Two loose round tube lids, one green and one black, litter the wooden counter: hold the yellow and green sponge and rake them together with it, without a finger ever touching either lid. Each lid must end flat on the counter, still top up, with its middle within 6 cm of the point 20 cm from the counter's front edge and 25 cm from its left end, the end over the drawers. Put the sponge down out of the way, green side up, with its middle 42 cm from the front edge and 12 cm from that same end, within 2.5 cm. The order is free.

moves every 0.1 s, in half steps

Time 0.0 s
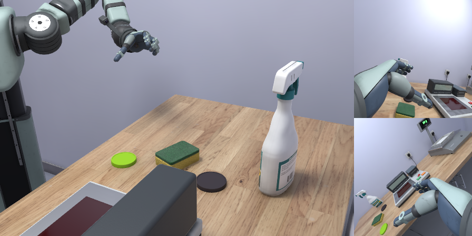C525 R370565408596513525522520404081t513490603i518589604m503590605r489590602e268516445 L471558474480525405412539529081t513510603i518411604m503411605r489410602e440522580

R498498502 L498498502
R498504502 L498504502
R498518502e500520498 L496518503e502520500
R498536500e500536498 L496534501e502536500
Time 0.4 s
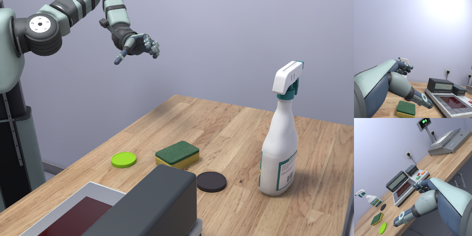C525 R370568408596513525522520404081t513490603i518589604m503590605r489590602e268517445 L471562474480525405412539529081t513510603i518411604m503411605r489410602e440524580

R496546501e502546498 L498544500e504546499
R496546501e502544498 L498544500e504546499
R498542502e502544498 L498542502e502544500
R498538502e500542500 L496540503e502542500
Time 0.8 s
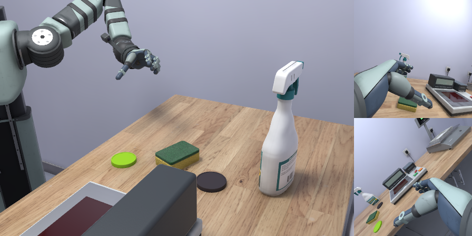C525 R370578408596513525522520404081t513490603i518589604m503590605r489590602e268527444 L471572473480525405412539529081t513510603i518411604m503411605r489410602e441534580

R498534502e500538502 L496536503e500538498
R498524502e499530506 L498522502e492528499
L498506502
hold
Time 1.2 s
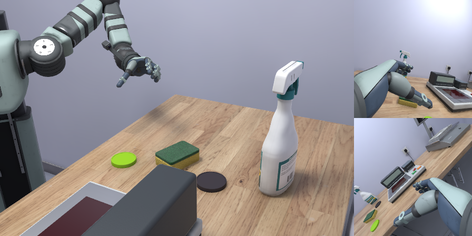C525 R370582408596513525522520404081t513490603i518589604m503590605r489590602e268533445 L471576474480525405412539529081t513510603i518411604m503411605r489410602e439540580

hold
hold
R498500500
L498500500
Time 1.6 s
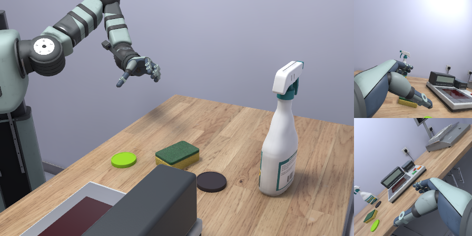C525 R370582408596513525522520404081t513490603i518589604m503590605r489590602e268533445 L471576474480525405412539529081t513510603i518411604m503411605r489410602e439540580

L500504500
L506510497504500497500e508512501
L513520492508502497500e513522504
L520530487512502496500e519532503
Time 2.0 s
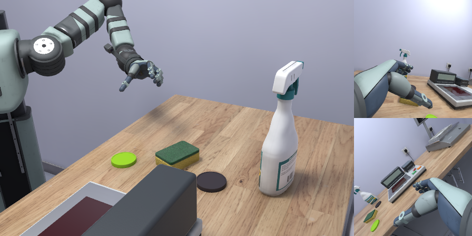C525 R370582408596513525522520404081t513490603i518589604m503590605r489590602e268533445 L473579472480529407413539531081t513510603i518411604m503411605r489410602e441542580

L526536482514502496500e523542503
L531542477517502493500e526548500
L536546473519502493500e532554495
L542546468521502493500e535560491
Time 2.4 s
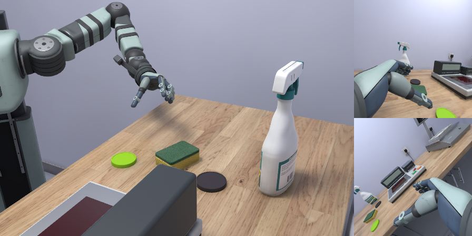C525 R370582408596513525522520404081t513490603i518589604m503590605r489590602e268533445 L481589466480542412416538538081t513510603i518411604m503411605r489410602e447553580

L545544463523502493500e538560482
L545540459525504492500e540560472
L544534455527504492500e541556464
L544524455527502494500e542550454
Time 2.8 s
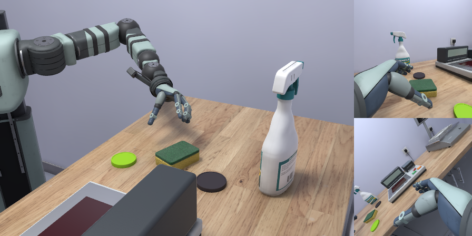C525 R370582408596513525522520404081t513490603i518589604m503590605r489590602e268533445 L491598456480559422419535547081t513510603i518411604m503411605r489410602e456566574

L540514456527504494500e541546448
L532506457527506494500e540534440
L525498460527506492500e537520434
Re500500500 L517488463527508492500e533514433
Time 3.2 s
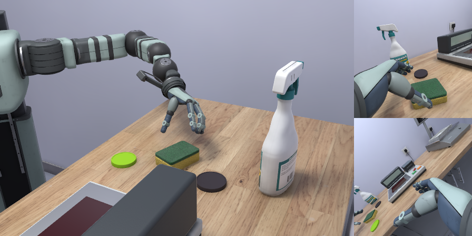C525 R370582408596513525522520404081t513490603i518589604m503590605r489590602e268533445 L499599447481575436423529557081t513510603i518411604m503411605r489410602e464574561

L508480469527512492500e528504429
L501474476525512490500e523490434
L495470482523512491500e518486441
L492466487521512491500
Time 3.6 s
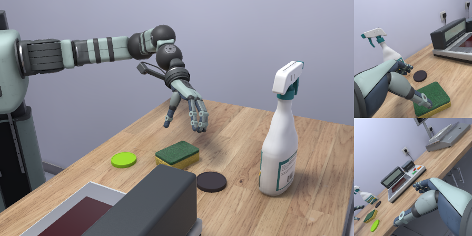C525 R370582408596513525522520404081t513490603i518589604m503590605r489590602e268533445 L499594442481586453431523569081t513510603i518411604m503411605r489410602e469573548

L489468494519512493500
L488470498515510494500
L490476501511506494500
L492482503508504497500
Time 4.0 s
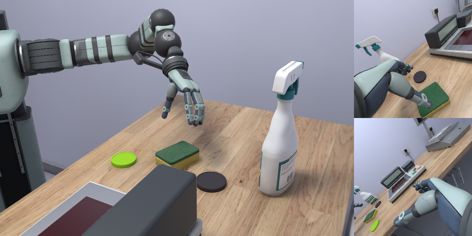C525 R370582408596513525522520404081t513490603i518589604m503590605r489590602e268533445 L497588442482591463437518575081t513510603i518411604m503411605r489410602e471570540

hold
hold
L498498502
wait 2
L496498501
hold
L494496503
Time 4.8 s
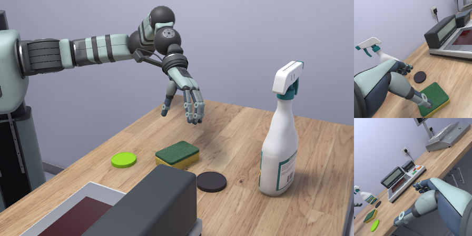C525 R370582408596513525522520404081t513490603i518589604m503590605r489590602e268533445 L497588442482592464437517576081t513510603i518411604m503411605r489410602e471569539

hold
hold
hold
L496518499502500498500
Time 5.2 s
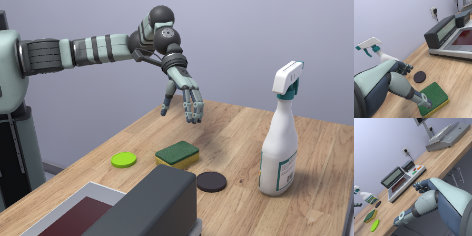C525 R370582408596513525522520404081t513490603i518589604m503590605r489590602e268533445 L497587442482592464437517576081t513510603i518411604m503411605r489410602e471569539

L495540497
L495562495
L495574495500502500500
L495574495
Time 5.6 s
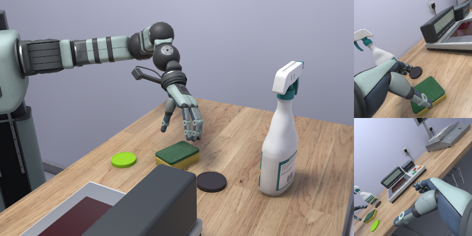C525 R370582408596513525522520404081t513490603i518589604m503590605r489590602e268533445 L496600441483592465438517576081t513510603i518411604m503411605r489410602e470571542

L497566496t500499501i500502501m500502500r500502500
L496550499t500495501i500505501m500505500r500505500
L496536501t500492501i500508501m500508500r500508500
L498518502t500490501i500509500m500510500r500510500
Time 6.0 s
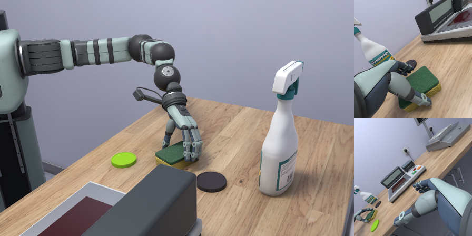C525 R370582408596513525522520404081t513490603i518589604m503590605r489590602e268533445 L496612440482592465438517576077t513506604i518417606m503415605r490415602e470573543

L498504502t500489500i500510500m500511500r500511500
Lt500490500i500510500m500511500r500511500
Lt500496500i500502500m500501500r500506500
Lt500490500i500505500m500502500r500506500
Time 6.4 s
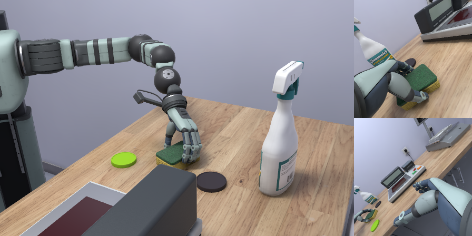C525 R370582408596513525522520404081t513490603i518589604m503590605r489590602e268533445 L496613440482592465438517576058t513497604i518426605m503426605r490427602e470573543

Lt500486500i500507500m500503500
hold
Lt500488499i500507500m500504500r500505500
Lt500489499i500507500m500505500r500506500
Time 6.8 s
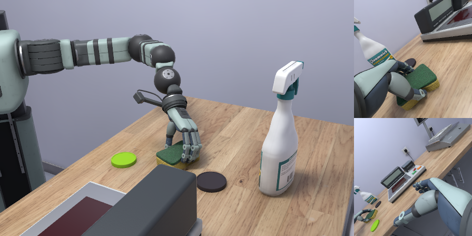C525 R370582408596513525522520404081t513490603i518589604m503590605r489590602e268533445 L496613440482592465438517576049t513490605i518430605m503428605r489429602e470573543

Lr500506500
Lt500493499r500506500
Lt499495499m500503499r500506500
L498494500t499496500i500503500
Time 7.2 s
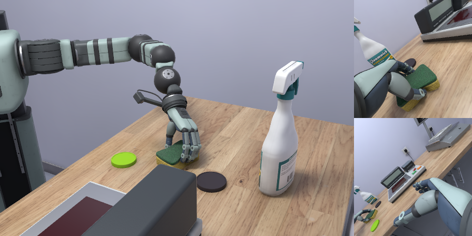C525 R370582408596513525522520404081t513490603i518589604m503590605r489590602e268533445 L496613440482592465438517576045t513489604i518432606m503432605r489433603e470573543

L496476501t499497500m500502500
L494460499i500502500m500501500
L479452497498498498500t499496500
L462458491i500501500
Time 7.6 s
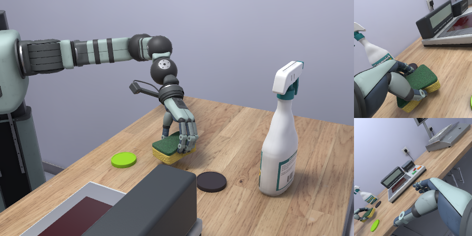C525 R370582408596513525522520404081t513490603i518589604m503590605r489590602e268533445 L493605439483592464437518576048t513492605i518432606m503432605r489434603e470572543

L437472485496498501500
L416488478496498503500t500496500
L405496473496496503500
L403496472496496501500
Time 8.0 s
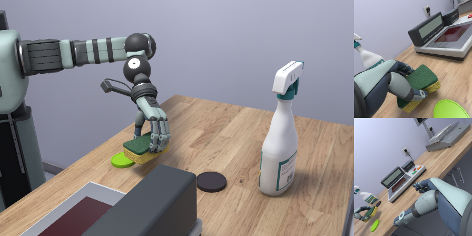C525 R370582408596513525522520404081t513490603i518589604m503590605r489590602e268533445 L475603434483591461435519574049t513493605i518432606m503432605r489434603e471572540

L401496474496498501500
L401496474494498503500
L407504475
L418510477498498500500e502496441
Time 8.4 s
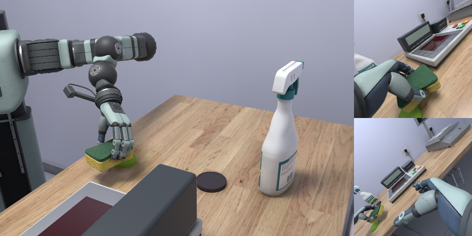C525 R370582408596513525522520404081t513490603i518589604m503590605r489590602e268533445 L455603428483589458434521572049t514493605i518432606m503432605r489434603e471569531

L439514484498498500500
L460512492
L481504497
hold
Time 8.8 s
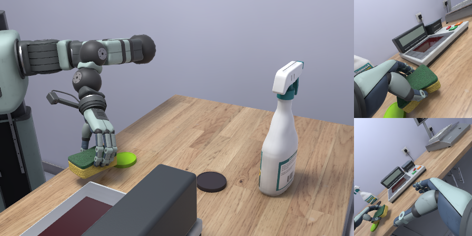C525 R370582408596513525522520404081t513490603i518589604m503590605r489590602e268533445 L448606426482589457433521571049t514493605i518432606m503432605r489434603e471569524

hold
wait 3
L498500502
L500500502
hold
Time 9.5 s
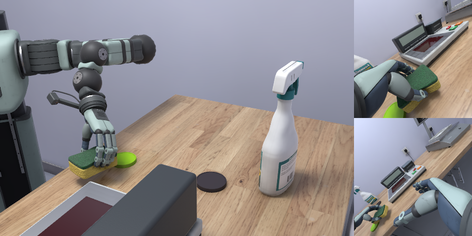C525 R370582408596513525522520404081t513490603i518589604m503590605r489590602e268533445 L448606426482589457433521572049t514493605i518432606m503432605r489434603e471569524

hold
L498502500
L496518501
L494532501500498500500
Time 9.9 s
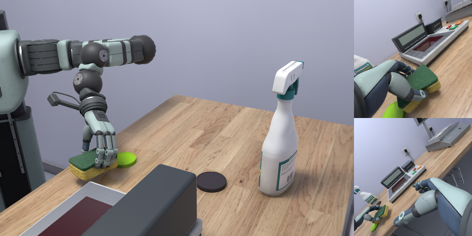C525 R370582408596513525522520404081t513490603i518589604m503590605r489590602e268533445 L448608426482589457433521571049t514493605i518432606m503432605r489434603e471570524

L501528508
L513516518
L531506536
L544500550
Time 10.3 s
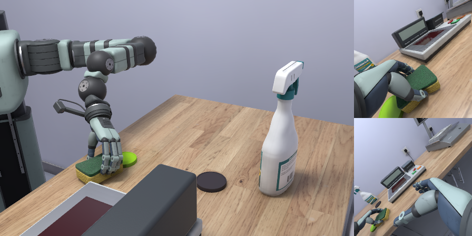C525 R370582408596513525522520404081t513490603i518589604m503590605r489590602e268533445 L452612429483589457433521571049t514493605i518432606m503432605r489434603e472572531

L549498558
L551498559
L551498557
L551498557
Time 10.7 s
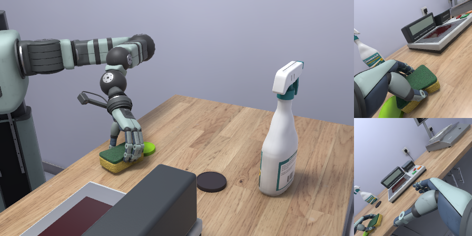C525 R370582408596513525522520404081t513490603i518589604m503590605r489590602e268533445 L463612442483589457433521571049t514493605i518432606m503432605r489434603e469574549

L551498557500500498500
L551498557
L551498557e473502552
L551498557e475498550
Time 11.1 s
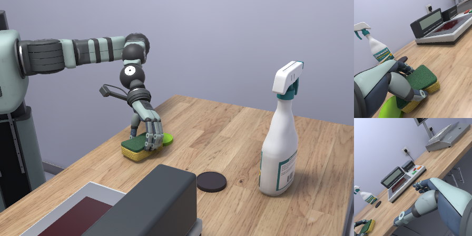C525 R370582408596513525522520404081t513490603i518589604m503590605r489590602e268533445 L475612454484589457433522571049t514493605i518432606m503432605r489434603e463576563

L549498558e474504542
L546498554e477506538
L536498541
L522496527502500500500
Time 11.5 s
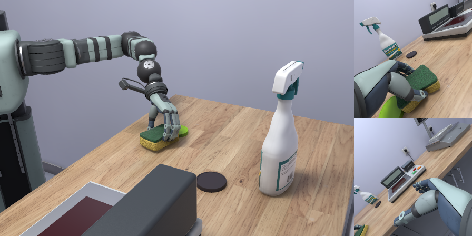C525 R370582408596513525522520404081t513490603i518589604m503590605r489590602e268533445 L486612465484589457433522571049t514493605i518432606m503432605r489434603e458576571

L503480506
L488462488
L489454477500496500500
L498456472500494500500
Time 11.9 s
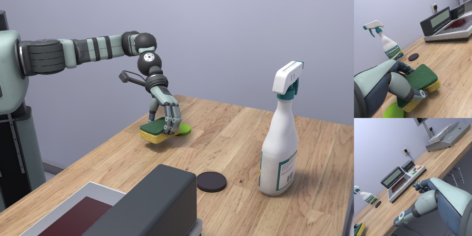C525 R370582408596513525522520404081t513490603i518589604m503590605r489590602e268533445 L486606464484589458432521570049t514493605i518432606m503432605r489434603e460575569

L513470452498488500500
L526486430496480501500
L534496412494476501500
L539498404494474501500
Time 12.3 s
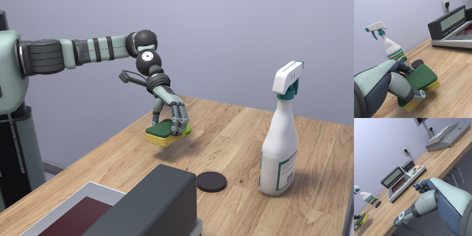C525 R370582408596513525522520404081t513490603i518589604m503590605r489590602e268533445 L491602449489588454423522560049t514493605i518432606m503432605r489434603e467574555

L538496400494472501500
L538496400494472503500
L538494402494474501500
L540494401494474501500
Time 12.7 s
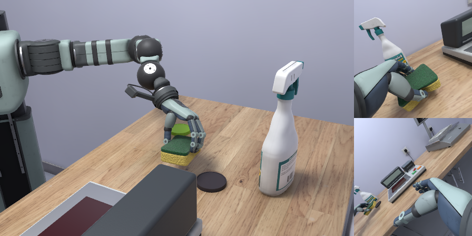C525 R370582408596513525522520404081t513490603i518589604m503590605r489590602e268533446 L500601426497586448412522543049t514493605i518432606m503432605r489434603e472571531

L540496401494474501500
L538496402494474501500
L537500406496478501500
L534506414496480501500
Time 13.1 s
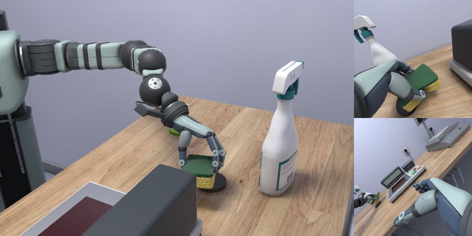C525 R370582408596513525522520404081t513490603i518589604m503590605r489590602e268533446 L509602404504584446406521526049t514493605i518432606m503432605r489434603e468569506

R496498503 L525512436496486499500
L516512459498492498500
L508506485
L502498498
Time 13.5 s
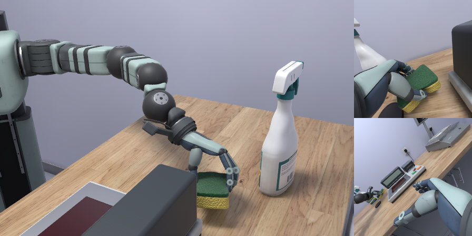C525 R370582408596513525522520404081t513490603i518589604m503590605r489590602e267533446 L513604394508583445404521518049t514493605i518432606m503432605r489434603e461569492

L498496502498500498500
hold
hold
L496516501e499516496
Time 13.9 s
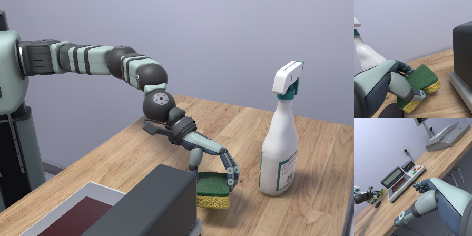C525 R370582408596513525522520404081t513490603i518589604m503590605r489590602e267533446 L513604394509583444404522518049t514493605i518432606m503432605r489434603e462569492

L496534503500500502500
L498532512500498502500
L501516524500496500500
L511506537500484500500
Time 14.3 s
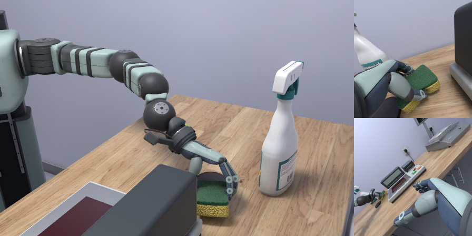C525 R370582408596513525522520404081t513490603i518589604m503590605r489590602e268533445 L513611396509583445404521517049t514493605i518432606m503432605r489434603e463573495

L517500548500474500500
L512498559504478499500
L506500568506488499500
L501500577506496499500
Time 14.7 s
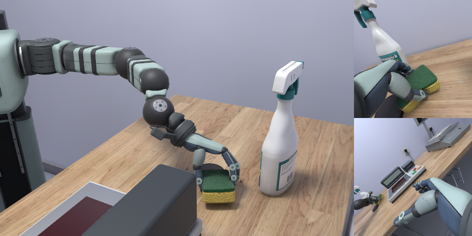C525 R370582408596513525522520404081t513490603i518589604m503590605r489590602e268533445 L517611408517584448402521503049t514493605i518432606m503432605r489434603e466573502

L497500579506500501500
L497500577506500501500
L497500575
L495500576506500501500
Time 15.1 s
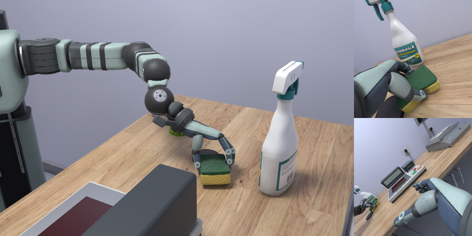C525 R370582408596513525522520404081t513490603i518589604m503590605r489590602e268533445 L517612425517586451402521503049t514493605i518432606m503432605r489434603e471572517

L495500578506500501500
L497500577506500499500
L497500575506500499500
L496500573506500501500
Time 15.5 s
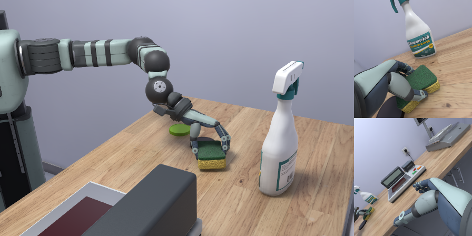C525 R370582408596513525522520404081t513490603i518589604m503590605r489590602e268533445 L517612441518588456402522504049t514493605i518432606m503432605r489434603e472572532

L496500571506500501500
L498500557
L497496535502500500500
L497482507
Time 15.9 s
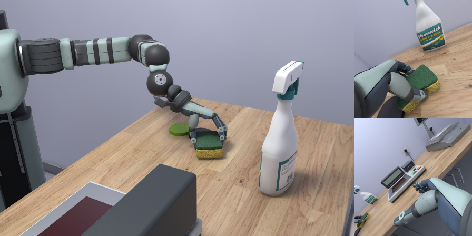C525 R370582409596513525522520404081t513490603i518589604m503590605r489590602e268533445 L517612454517589458402521505049t514493605i518432606m503432605r489434603e470573542

L498466486
L499462480
L498464488
L497476496500500500500
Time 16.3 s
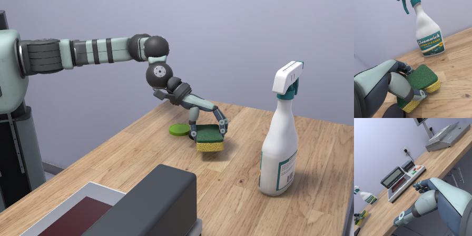C525 R370582408596513525522520404081t513490603i518589604m503590605r489590602e268533445 L517605450517589458402521505049t514493605i518432606m503432605r489434603e471571538

hold
hold
hold
hold
hold
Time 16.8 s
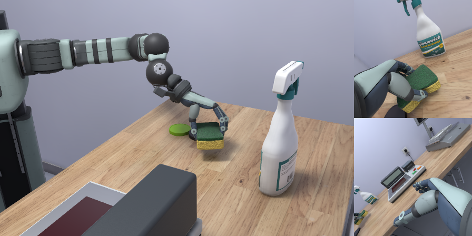C525 R370582408596513525522520404081t513490603i518589604m503590605r489590602e268533445 L517605450517589459402521505049t514493605i518432606m503432605r489434603e471571537

L496498501
hold
L496498501
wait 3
L516496512500496500500
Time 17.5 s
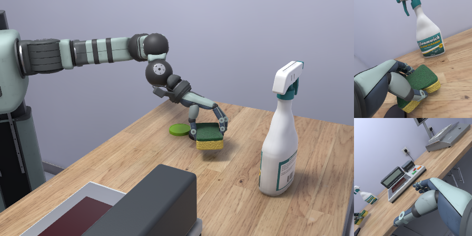C525 R370582408596513525522520404081t513490603i518589604m503590605r489590602e268533445 L517605450517589459402521505049t514493605i518432606m503432605r489434603e471571537

L537496521500492502500
L557496532502488502500
L574496540502484502500
L583496547502482502500
